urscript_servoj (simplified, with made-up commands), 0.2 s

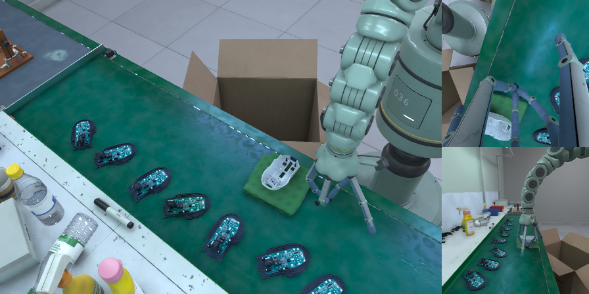R joints -37 16 25 20 -44 16 38, 494 109 817, 0 0 -100, 99 -16 0, 3, tips 0 -6 190, 122 -40 179, 5 7 191, -5 7 191, -122 -39 179. Torso joints 135. Camera 911 446 1657, -25 -58 -78, -87 49 -8
servoj([-0.6529, 0.2788, 0.4398, 0.3551, -0.7707, 0.2799, 0.6585])
rq_move(251)
set_thumb([0.000, -0.006, 0.190])
set_index([0.122, -0.040, 0.179])
set_middle([0.005, 0.007, 0.191])
set_ring([-0.005, 0.007, 0.191])
set_little([-0.122, -0.039, 0.179])
set_torso([0.135])

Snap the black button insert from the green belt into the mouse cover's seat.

servoj([-0.6187, 0.2716, 0.4510, 0.3515, -0.7873, 0.2896, 0.5327])
rq_move(255)
set_thumb([0.000, -0.005, 0.190])
set_middle([0.004, 0.004, 0.190])
set_ring([-0.003, 0.005, 0.190])
set_little([-0.121, -0.040, 0.179])
